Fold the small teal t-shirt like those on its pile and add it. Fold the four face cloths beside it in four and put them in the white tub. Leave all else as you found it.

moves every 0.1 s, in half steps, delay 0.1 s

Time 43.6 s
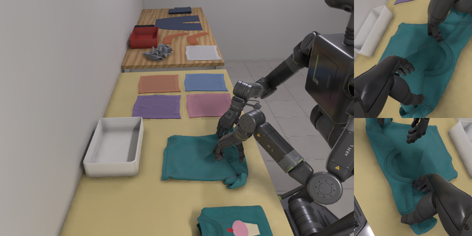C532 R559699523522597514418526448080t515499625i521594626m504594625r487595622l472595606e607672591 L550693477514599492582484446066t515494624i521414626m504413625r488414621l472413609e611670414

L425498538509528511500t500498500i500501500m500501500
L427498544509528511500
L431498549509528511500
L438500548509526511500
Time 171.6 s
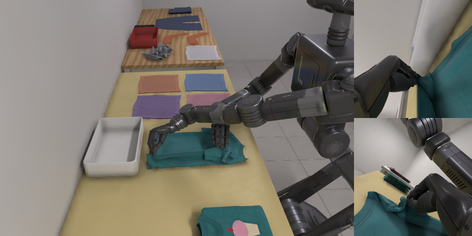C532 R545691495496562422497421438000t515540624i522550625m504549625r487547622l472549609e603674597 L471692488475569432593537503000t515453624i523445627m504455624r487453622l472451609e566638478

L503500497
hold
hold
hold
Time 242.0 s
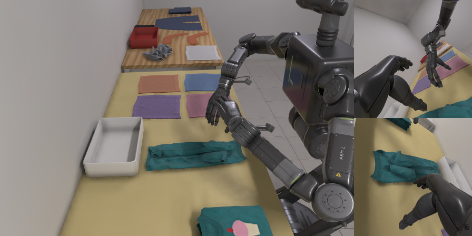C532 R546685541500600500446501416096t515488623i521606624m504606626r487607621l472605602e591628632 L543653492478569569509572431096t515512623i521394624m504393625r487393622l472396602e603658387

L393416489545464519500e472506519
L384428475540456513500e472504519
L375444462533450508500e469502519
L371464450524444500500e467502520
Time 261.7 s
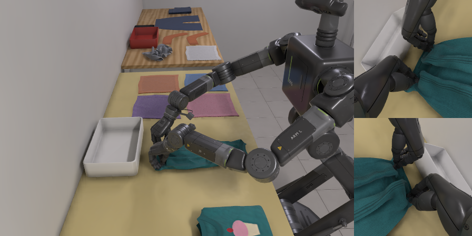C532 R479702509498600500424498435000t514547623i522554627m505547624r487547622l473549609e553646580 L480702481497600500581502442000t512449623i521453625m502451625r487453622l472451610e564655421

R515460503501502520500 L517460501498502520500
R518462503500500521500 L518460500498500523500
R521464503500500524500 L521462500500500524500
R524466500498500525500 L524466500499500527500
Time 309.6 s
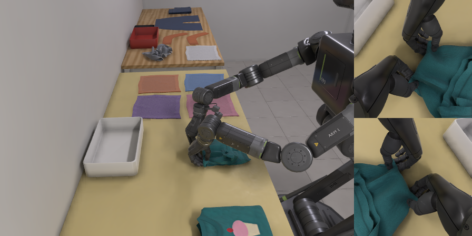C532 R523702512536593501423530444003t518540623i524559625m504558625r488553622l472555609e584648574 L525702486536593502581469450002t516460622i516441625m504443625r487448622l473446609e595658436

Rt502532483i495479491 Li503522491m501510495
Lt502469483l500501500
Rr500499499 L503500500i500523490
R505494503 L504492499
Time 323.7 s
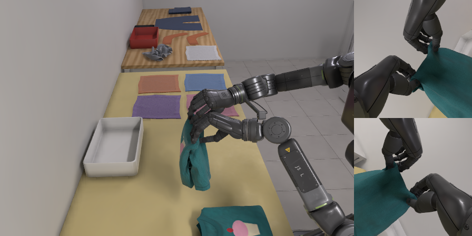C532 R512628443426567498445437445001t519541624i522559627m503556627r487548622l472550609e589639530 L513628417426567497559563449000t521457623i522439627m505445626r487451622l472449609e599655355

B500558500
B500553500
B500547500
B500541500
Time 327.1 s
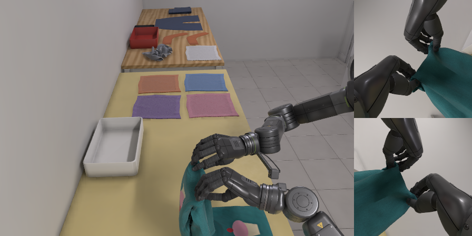C532 R513639404413550497460427445001t519541624i522559627m503556627r487548622l472550609e599653487 L514639377413550497544574449000t521457623i522439627m505445626r487451622l472449609e609657304

R535530501500500521500 L533530501498500523500
R544528502500500521500e554550501 L544530502498500523500
R551526501500500521500e557548502 L551526501500498521500e565552515
R551528501500500521500e560548499 L551526501500498521500
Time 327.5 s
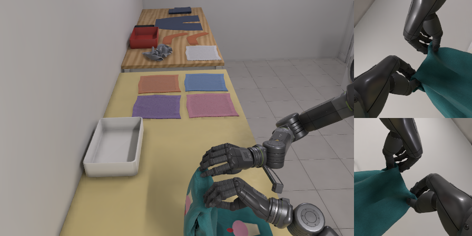C532 R518645404408538496470422445001t519541624i522559627m503556627r487548622l472550609e608663486 L520645377408538497534579448000t521457623i522439627m505445626r487451622l472449609e620668307

R547528502498500520500e560544496 L547526502498500520500l500501500
R544528502499500517500 L544528502499500517500
R541526502499500514500 L541526502499500514500
R541526502500500513500 L541528502499500511500
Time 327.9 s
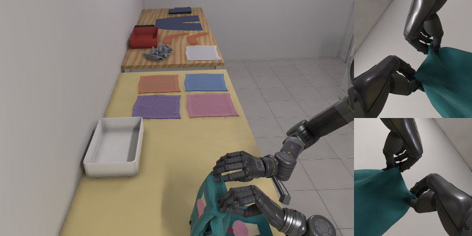C532 R528650404404526496480418446001t519541624i522559627m503556627r487548622l472550609e620672486 L529650377403526496524582448000t521457623i522439627m505445626r487451622l472450609e633677311

R541526502499500511500 L541526502501500510500
R541526502501500510500 L540526500501500510500
R538526502501500510500 L538526499499498511500
R538528502499500508500 L538528502498498510500
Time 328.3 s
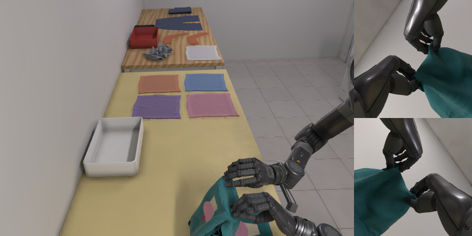C532 R537656404402518496487417446001t519541624i522559627m503556627r487548622l472550609e629676486 L538656378402518496517584448000t521457623i522439627m505445626r487451622l472450609e646683315

R538530502500500506500 L538528502498500507500i497528488
R535528501501500504500 L535528501
R535528501 L535528501500500503500
R535530501500502503500 L535528501
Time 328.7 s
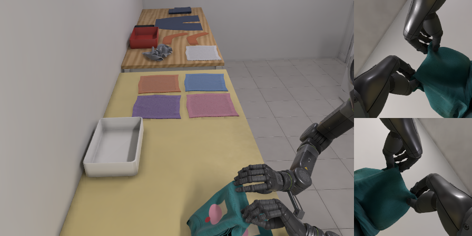C532 R544662405401514495491416446001t519541624i522559627m503556627r487548622l472550609e635677488 L546662378401514496514584447000t521457623i522439627m505445626r487451622l472450609e651682312

R535530501 L535528501501500502500
R533530501 L533530501501500502500
R530528501 L530528501
R523524502 L524522500
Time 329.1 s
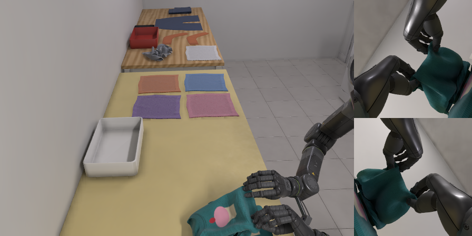C532 R552668405401513496491416446001t519541624i522559627m503556627r487548622l472550609e640678489 L553668379401513496513584448000t521457623i522439627m505445626r487451622l472450609e655681309

R517518501 L518518500
R511510501 L510512499
hold
R500500500
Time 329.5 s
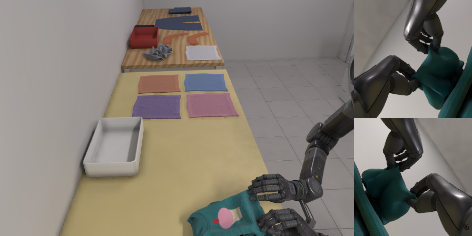C532 R555671405401513496491416446001t519541624i522559627m503556627r487548622l472550609e642678490 L556671379401512496513584448000t521457623i522439627m505445626r487451622l472450609e658681307

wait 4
R496500501 L496500501
hold
R496500501
hold
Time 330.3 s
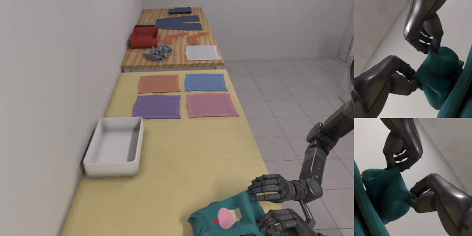C532 R555671405401513496491416446001t519541624i522559627m503556627r487548622l472550609e642678490 L556671379401513496513584448000t521457623i522439627m505445626r487451622l472450609e657681307

hold
hold
R504506502 L503504500
R510510502498498501500 L510510502498500501500
R517516504 L517516504
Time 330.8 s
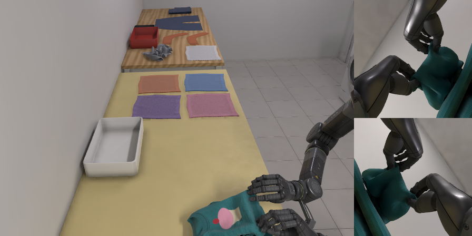C532 R555672406401513496491416447001t519541624i522559627m503556627r487548622l472550609e642678490 L556672379401513496513584448000t521457623i522439627m505445626r487451622l472450609e657681307

R520518504 L520518504
R522522505 L522520505
R525522505 L524522503
R525520505501500502500 L525522505
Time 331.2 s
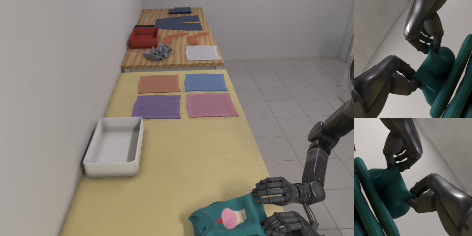C532 R559676406401512495492416447001t519541624i522559627m503556627r487548622l472550609e644678491 L561676380401512496512584447000t521457623i522439627m505445626r487451622l472450609e659681307

R525520505 L525522505
R525520505500500500500 L525520505
R525520505 L524520503
R522518505500500497500 L521518503500500497500
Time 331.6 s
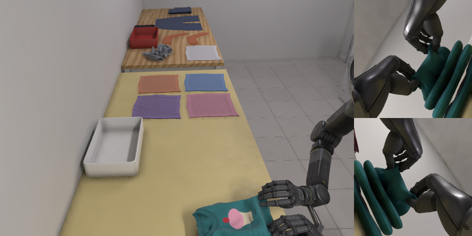C532 R565680407401512495493416447001t519541624i522559627m503556627r487548622l472550609e647678493 L566680381401512496512584447000t521457623i522439627m505445626r487451622l472450609e662681306

R518516503 L520516504
R514512501 L515512503
R510510502 L511508501
R504504502
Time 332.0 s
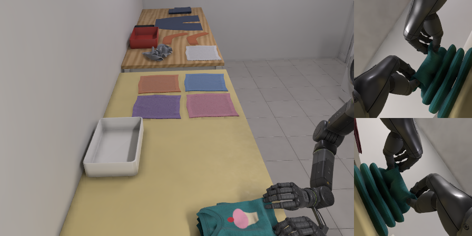C532 R569683408401513495492416447001t519541624i522559627m503556627r487548622l472550609e649677494 L570683381401513496513584447000t521457623i521439627m505445626r487451622l472450609e664681306

L500502500
hold
hold
hold
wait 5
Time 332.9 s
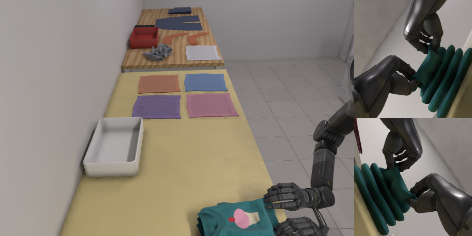C532 R569683408401513495492416447001t519541624i522559627m503556627r487548622l472550609e650677494 L570683381401513496513584447000t521457623i521439627m505445626r487451622l472450609e665681306

R500500500
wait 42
R497502500500500497500
R497504500 L498502501500500497500
R497506500500500497500 L498506501
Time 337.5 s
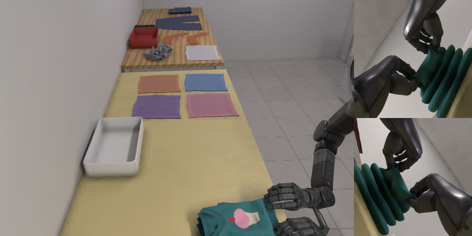C532 R569684408401513496491416447001t519541624i522559627m503556627r487548622l472550609e650677494 L570683381401513496513584447000t521457623i521439627m505445626r487451622l472450609e665681306

R498506501500500497500 L497508500502500496500
R500506500499500496500 L497506500
L497504500500500497500
R497502500
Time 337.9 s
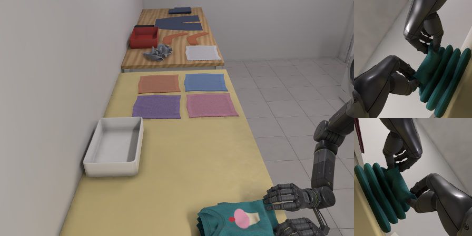C532 R569685408401515496490416447001t519541624i522559627m503556627r487548622l472550609e650677494 L570685381401515496515584448000t521457623i521439627m505445626r487451622l472450609e665681307

R497500500502500499500
hold
hold
hold
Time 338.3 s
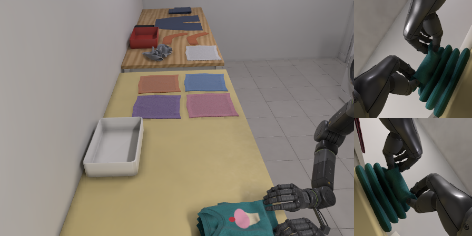C532 R569685408401516496488416447001t519541624i522559627m503556627r487548622l472550609e650678494 L570685382401516496516584448000t521457623i521439627m505445626r487451622l472450609e665681307

Rt498513495i498487495m501495497r500502500l500502501 Lt499473486i498525490m500509495r500499500l500498500
Rt497501498i499496497m501502498r500511501l498508501 Lt496491495i499512495m499499498r500492500l499493501
Rt496487500i499508499m500511499r500515500l500518501 Lt494512501i499497498m499489500r499479502l499481501
Rt496483501i499511499m500512499r500518501l500521500 Lt493520502i498491498m500485500r500484500l500480500
Rt497482500i499512499m500513499r501511499l502514499 Lt494521502i499489499m500486500r501491499
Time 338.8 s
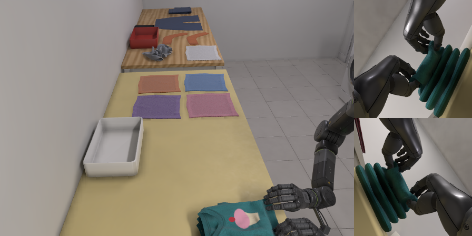C532 R569685408401516496488416446012t516535624i521563626m504562625r487559622l471562610e650678494 L570685382401516496516584448008t518461623i521438626m504439625r487439623l471438611e665681307

Rt499490500i500506499m500506500r500509499l501507499 Lm500492500r501494498
Rt500497500 Lt500505500i500497500m500498500l501497499
Ri500499500 Lt501500500m500501500
Lt501498500i500501500
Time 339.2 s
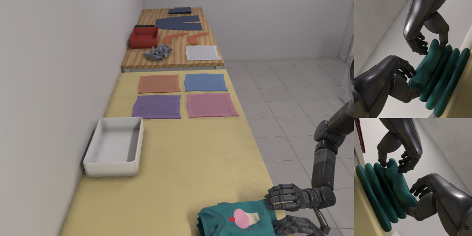C532 R569685408401516496489416446033t515522624i521571625m504571625r487570621l472572609e650677494 L570685382401516496516584448035t514479624i521428625m504429625r488430621l472428609e665681307

hold
Li500501500
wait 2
R517498504 L519498497
R533496508499500498500 L537494494500500497500
R539488512499500493500 L540488492501500492500
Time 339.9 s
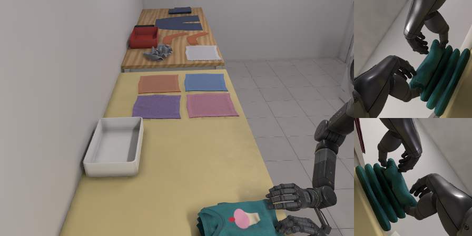C532 R571685409401516496488416446032t515523624i521570625m504571625r487571621l472573609e651677494 L573685381401516496516584448032t515477624i521430625m504430625r488429621l473427609e666680306

R527478513498502489500 L528478489502498487500
R509458513497502479500 L510460487503498479500
R493442514497502471500e517488520 L495442485505498472500
R488434513497502469500e510490515 L488434486507498468500
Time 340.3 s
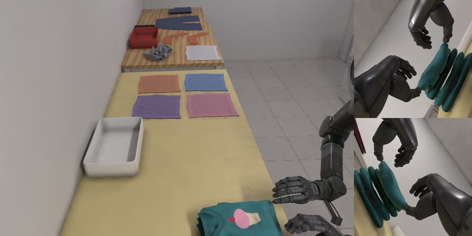C532 R576680411404527496479417448032t515523624i521570625m504571625r487571621l472573609e657675498 L578680379404527495526582449032t515477624i521430625m504430625r488429621l473427609e673678304

R485438513497502469500 L485438486508496469500
R478442511495504467500 L479440484508496469500
R467446510495504467500 L469446485507498468500
R458452509495504467500 L459450485505498466500
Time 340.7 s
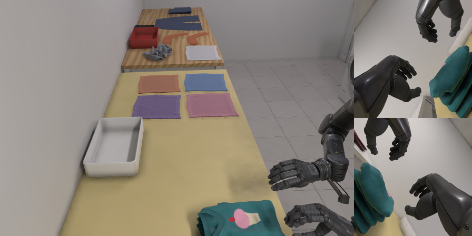C532 R573668414412548497460423451032t515523624i521570625m504571625r487571621l472573609e657674500 L575668376412547495544578455032t515477624i521430625m504430625r488429621l473427609e679680308

R452456509495502467500 L454456486505498466500
R450458509495502467500 L453460488505498466500
R451460510495504467500 L453462488505496466500e379494503
R452464509497504466500 L454464489505496466500
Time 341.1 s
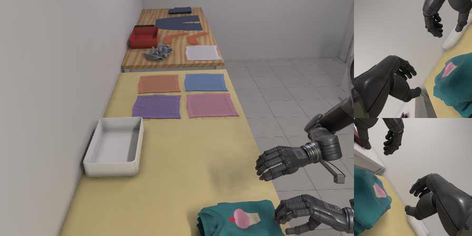C532 R565661416423564497445431453032t515523624i521570625m504571625r487571621l472573609e642673498 L567660373423564496559569458032t515477624i521430625m504430625r488429621l473427609e659681306

R457468508497504466500e408476481 L457468490507494468500
R458470507497506466500e412472478 L458470488505494466500
R460472508498508467500e418474472 L460472490505492466500
R461474507497508469500e427474467 L461474488505492466500
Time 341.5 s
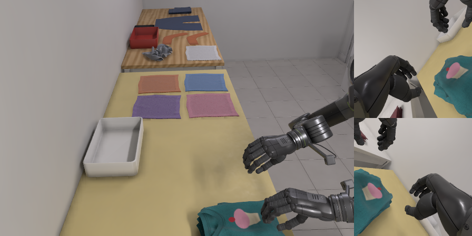C532 R556654418442581499427447457032t515523624i521570625m504571625r487571621l472573609e624669494 L558654371442581496577553464032t515477624i521430625m504430625r488429621l473427609e637678310

R461476507497508469500 L462476490507492468500e413466524
R461476507498508467500 L461474488505492469500e416458519
R461478507498508467500 L461476488504492468500e424458522
R461478507498508467500 L461480488504492468500
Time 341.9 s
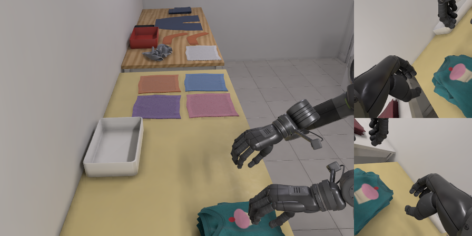C532 R550651419459591500416462462032t515523624i521570625m504571625r487571621l472573609e610664488 L552650369459591497587538469032t515477624i521430625m504430625r488429621l473427609e619672315

R461480507497508469500 L462482490505492469500
R467484505497508471500 L468486493505492472500
R471488503498508476500 L472488495505494475500
R479492503499506480500 L479492494502494480500
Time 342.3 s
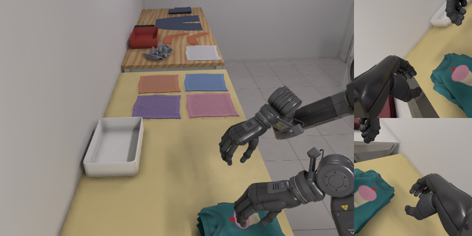C532 R542647421482598500407483468032t515523624i521570625m504571625r487571621l472573609e599657481 L544647367483598499596517476032t515477624i521430625m504430625r488429621l473427609e607664321

R484494503500504484500 L485494495501496486500
L492494497501498492500
hold
L503498500
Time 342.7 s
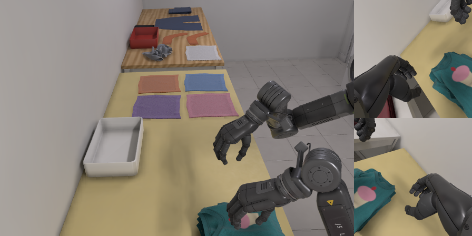C532 R539647421492600500405492470032t515523624i521570625m504571625r487571621l472573609e595654478 L542646366492600500597508478032t515477624i521430625m504430625r488429621l473427609e602660324

hold
hold
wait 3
L504498499
hold
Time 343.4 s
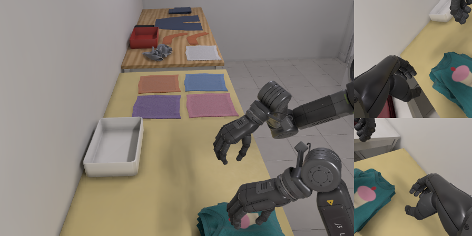C532 R539647421491600500405492470032t515523624i521570625m504571625r487571621l472573609e595654478 L542646366492600499597508478032t515477624i521430625m504430625r488429621l473427609e602660324

hold
hold
B500499500
B500496500
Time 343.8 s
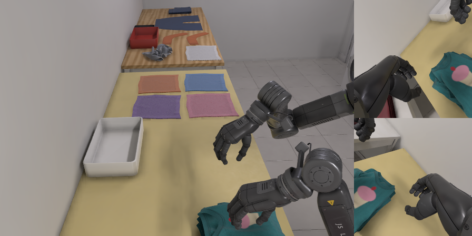C532 R539647421491600500405492470032t515523624i521570625m504571625r487571621l472573609e595654478 L542647366492600499597508478032t515477624i521430625m504430625r488429621l473427609e602660323

B500491500
R503498503 B501486500
B501481500
B501476500
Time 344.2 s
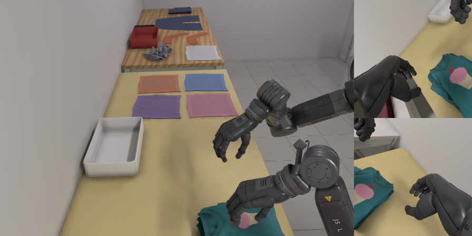C532 R539646425491600500405492470032t515523624i521570625m504571625r487571621l472573609e595654481 L542647370492600500597508478032t515477624i521430625m504430625r488429621l473427609e602660327

B501471500
B502467500
B502463500
B502459500
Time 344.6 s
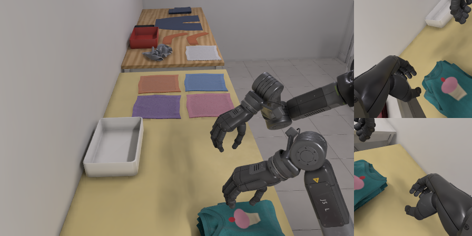C532 R538647438491600500405492470032t515523624i521570625m504571625r487571621l472573609e594654493 L540646383492600500597508478032t515477624i521430625m504430625r488429621l473427609e601660339

B502454500
B502451499
B502447499
B503444500
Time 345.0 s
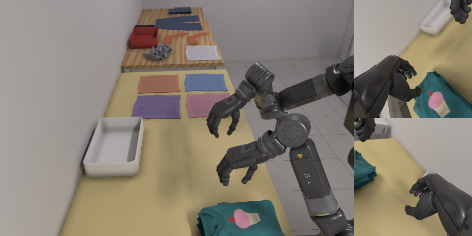C532 R536647458491600500405492470032t515523624i521570625m504571625r487571621l472573609e592654513 L539647403492600500597508478032t515477624i521430625m504430625r488429621l473427609e599660358

B503441500
B503439500
B503435500
B503434500
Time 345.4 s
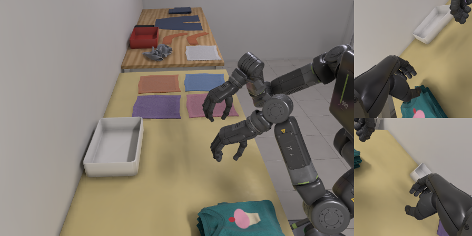C532 R534647480491600500405492470032t515523624i521570625m504571625r487571621l472573609e591654538 L537647425492600500597508478032t515477624i521430625m504430625r488429621l473427609e597660383

B503432499
B503430499
B503430500
B503428500
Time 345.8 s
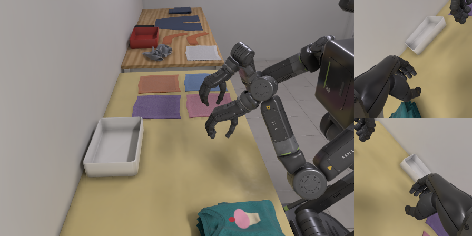C532 R532647514491600500405492470032t515523624i521570625m504571625r487571621l472573609e588654567 L534647458492600500597508478032t515477624i521430625m504430625r488429621l473427609e595660412

B503429500
B503428500
B504428500
B504430499
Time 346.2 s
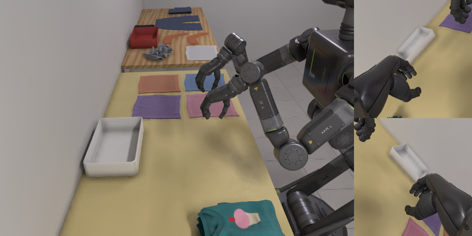C532 R530647544491600500405492470032t515523624i521570625m504571625r487571621l472573609e586654598 L532646489492600499597508478032t515477624i521430625m504430625r488429621l473427609e592660443

B503430499
B503432500
B503434500
B503436500
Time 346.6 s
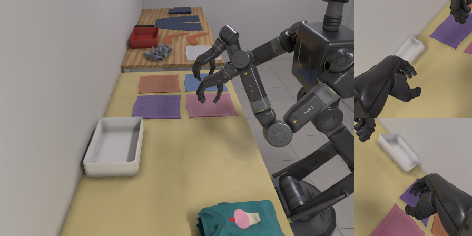C532 R527647574491600500405491471032t515523624i521570625m504571625r487571621l472573609e584654628 L530646519492600499597508477032t515477624i521430625m504430625r488429621l473427609e590660473

B503438500
B503440500
B502444500
B502447500
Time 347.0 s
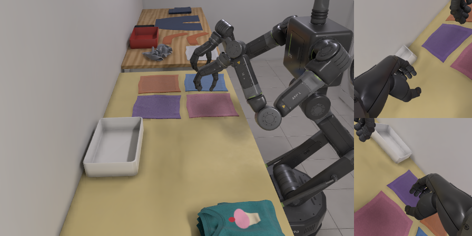C532 R525647601491600500405492471032t515523624i521570625m504571625r487571621l472573609e582654654 L527647546492600499597508477032t515477624i521430625m504430625r488429621l473427609e588660500

B502450500
B502453499
B502458499
B502462500
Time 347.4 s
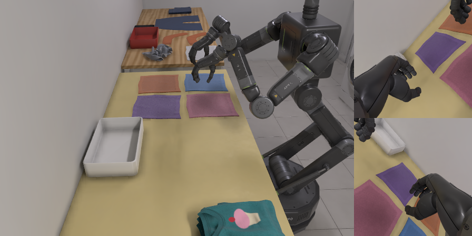C532 R524647620491600500405491471032t515523624i521570625m504571625r487571621l472573609e580654676 L526646564492600499597508477032t515477624i521430625m504430625r488429621l473427609e586660521

B502467500
B501471500
B501476500
B501481500
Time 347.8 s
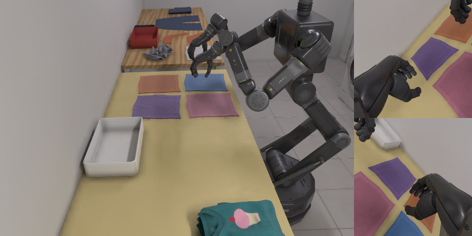C532 R523647636491600500405492471032t515523624i521570625m504571625r487571621l472573609e579654691 L525647580492600499597508477032t515477624i521430625m504430625r488429621l473427609e585660536

B501485500
B500490500
hold
hold
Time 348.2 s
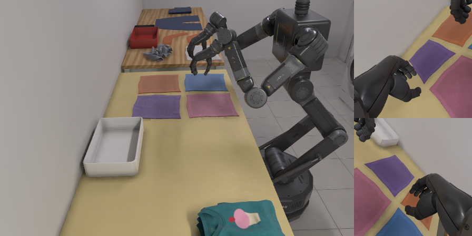C532 R522647641491600500405492471032t515523624i521570625m504571625r487571621l472573609e578654698 L524647586492600499597508477032t515477624i521430625m504430625r488429621l473427609e584660543

hold
hold
hold
hold
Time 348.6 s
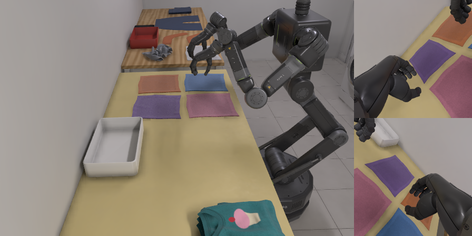C532 R522647641491600500405492471032t515523624i521570625m504571625r487571621l472573609e579654698 L525647585492600500597508477032t515477624i521430625m504430625r488429621l473427609e584660543

R510514497 L511514501
R519532489500502497500 L520532499500498497500
R528550484 L527550495
R531560481499502496500 L530560495502496496500
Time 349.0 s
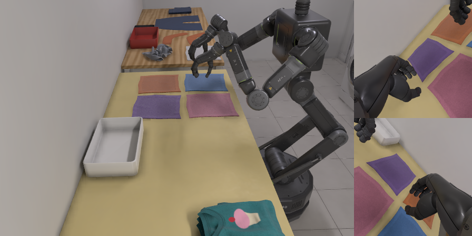C532 R524651640492600500404493471032t515523624i521570625m504571625r487571621l472573609e580656698 L527651586493600500597507478032t515477624i521430625m504430625r488429621l473427609e587662542

R531568481500502494500 L531570497500496494500
R528572484500502494500 L530574498500496494500
R527576485500502494500 L528576499500496494500
R525578489499502493500 L524576498500496494500
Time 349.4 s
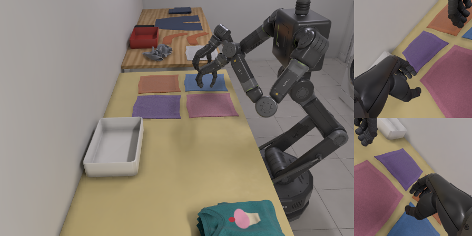C532 R530665636496600500404496473032t515523624i521570625m504571625r487571621l472573609e587663698 L533665585496600500598504481032t515477624i521430625m504430625r488429621l473427609e597670540

R521578490498504494500 L521578500499496496500
R518580493499504496500 L517580499499496496500
R516580494500502497500 L516580500
R513578497 L513578500
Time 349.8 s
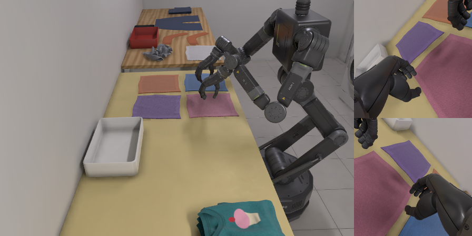C532 R534681634500600500403500475032t515523624i521570625m504571625r487571621l472573609e595670698 L537681585500600500599500483032t515477624i521430625m504430625r488429621l473427609e608676538

R510574499 L510574502
R507564499 L508564503
R504550499 L504550502
R503536500 L503536503
